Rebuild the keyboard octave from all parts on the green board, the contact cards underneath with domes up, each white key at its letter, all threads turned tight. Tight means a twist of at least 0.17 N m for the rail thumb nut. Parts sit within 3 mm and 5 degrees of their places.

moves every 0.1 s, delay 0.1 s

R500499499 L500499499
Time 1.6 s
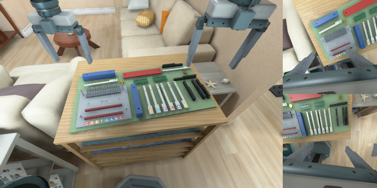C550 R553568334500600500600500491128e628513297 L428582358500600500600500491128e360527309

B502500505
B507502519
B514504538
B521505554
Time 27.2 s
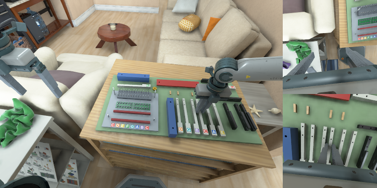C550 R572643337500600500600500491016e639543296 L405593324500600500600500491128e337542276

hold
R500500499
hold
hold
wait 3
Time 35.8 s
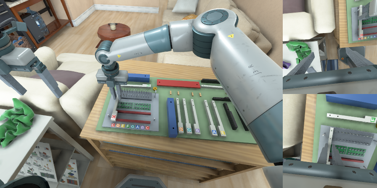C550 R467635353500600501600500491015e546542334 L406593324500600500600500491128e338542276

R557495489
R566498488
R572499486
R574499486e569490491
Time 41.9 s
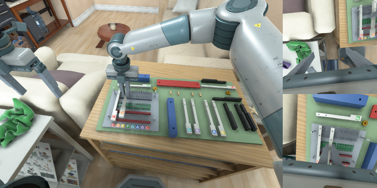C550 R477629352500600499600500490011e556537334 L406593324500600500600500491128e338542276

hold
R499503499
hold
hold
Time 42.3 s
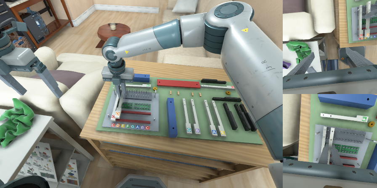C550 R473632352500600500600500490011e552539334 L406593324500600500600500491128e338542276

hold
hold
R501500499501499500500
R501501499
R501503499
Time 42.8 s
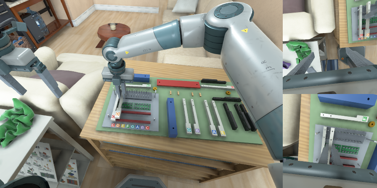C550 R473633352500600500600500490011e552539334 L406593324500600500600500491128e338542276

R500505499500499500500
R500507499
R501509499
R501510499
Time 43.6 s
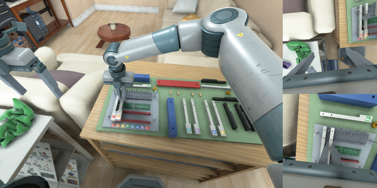C550 R473638352500600500600500492011e551542335 L406593324500600500600500491128e338542276

hold
R501501499
hold
R501500499
hold
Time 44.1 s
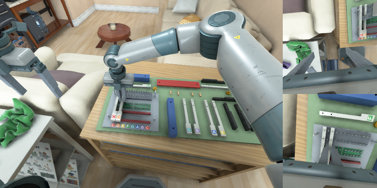C550 R473640352500600500600500491011e551544335 L406593324500600500600500491128e338542276

R501500499500500500504
hold
R501498499
R501490499
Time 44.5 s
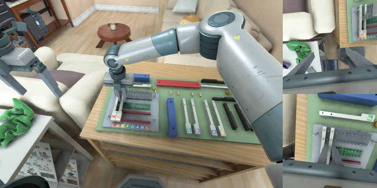C550 R473640352500600500600500491015e551544335 L406593324500600500600500491128e338542276

R502482499
R507477498
R516478497e513483499
R531484494
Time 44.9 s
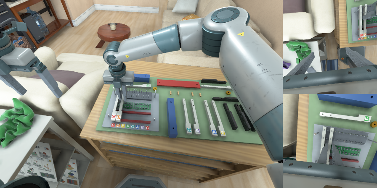C550 R474636352500600500600500491015e552542335 L406593324500600500600500491128e338542276

R547490492
R562495490
R571497489
R576498489
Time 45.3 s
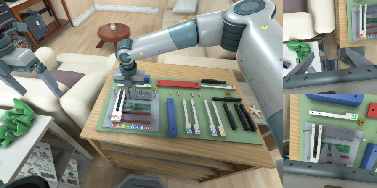C550 R487633350500600500600500491015e563537334 L406593324500600500600500491128e338542276

R578499488e570492485
R578499487e570492481
R578499487e567493478
R578499487
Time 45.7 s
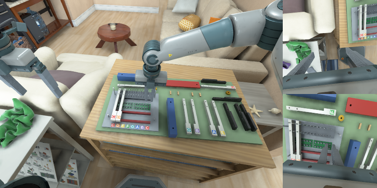C550 R510632347500600500600500491015e585534330 L406593324500600500600500491128e338542276

R578499487
R579500488
R578499488e565499463
R578499488e563499459
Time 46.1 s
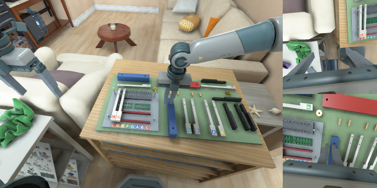C550 R533632344500600500600501491015e606533321 L406593324500600500600500491128e338542276

R578499487e561499455
R578499487e559503452
R578499487e558504448
R578499488e553506447
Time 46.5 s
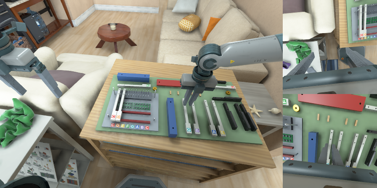C550 R557632340499600500600501491015e626533308 L405593324500600500600500491128e337542276

R578501488e550509445
R575506488e544511447
R569511489e537514452
R556515491e527514463
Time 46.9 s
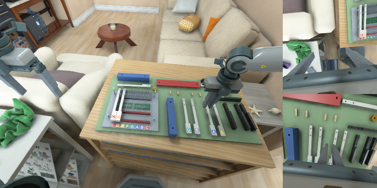C550 R580633337499600500600501491015e642535291 L405593324500600500600500491128e337542276

R540515493e517510475
R524512495e509508487
Re504502494
hold
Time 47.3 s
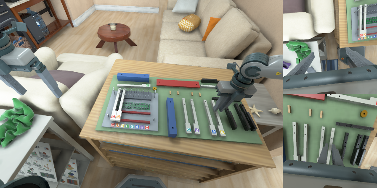C550 R592637335500600500600500491015e649539281 L405592324500600500600500491128e337542276

hold
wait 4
R499499500
hold
hold
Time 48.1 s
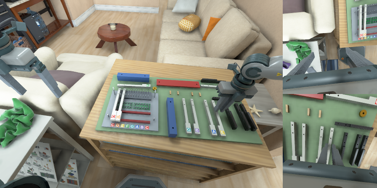C550 R593638335500600500600500491015e650539280 L405592324500600500600500491128e337542276

hold
hold
R500504499501500500505
R500509498
R500515498
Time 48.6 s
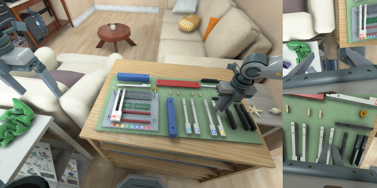C550 R593638335500600500600500491020e649539281 L405592324500600500600500491128e337542276

R500518498
R500516499500501500500
R500512499
R500507499
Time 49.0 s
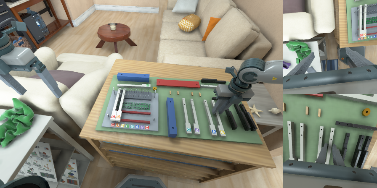C550 R593643335500600500600500491020e649541281 L405592324500600500600500491128e337542276

hold
hold
hold
hold
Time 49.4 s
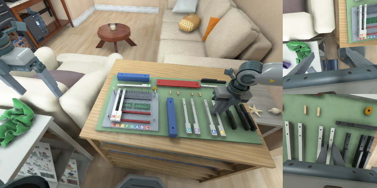C550 R593645335500600500599500490020e649542282 L405592324500600500600500491128e337542276

R500499499500500500489
hold
hold
hold
R500494499500500500497
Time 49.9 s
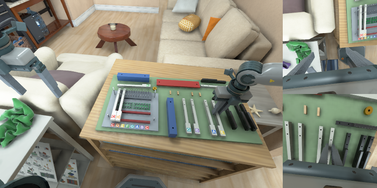C550 R593645335500600500599500490012e649542282 L405592324500600500600500491128e337542276

R500486499
R495471500
R485455501
R470447504e488473513
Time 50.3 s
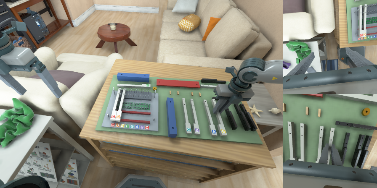C550 R592640335500600500599500490011e649541281 L405592324500600500600500491128e337542276

R452450506e477469528
R438461508e466471542
R428477509e458478551
R424489509500499500500e450485556
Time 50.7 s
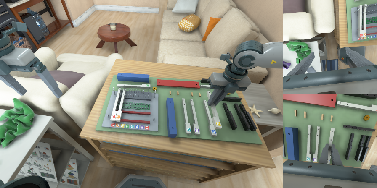C550 R578626338500600501599500490011e644533287 L405593324500600500600500491128e337542276

R422496509e445490557
R421498510e442493555
R421499510e439495552
R421499510e435497549
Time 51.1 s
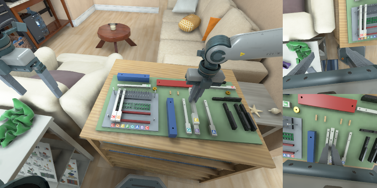C550 R555625341501600500600499491011e629528304 L405593324500600500600500491128e337542276

R422499510e433498545
R421499510e431500541
R421500510e430502537
R421500510e429503533
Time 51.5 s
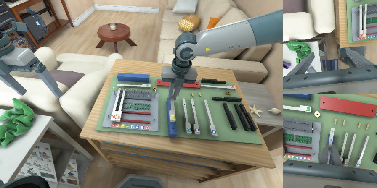C550 R531625344501600500600499491011e609527318 L405593324500600500600500491128e338542276

R422499510
R422499510
R422499509
R423502509
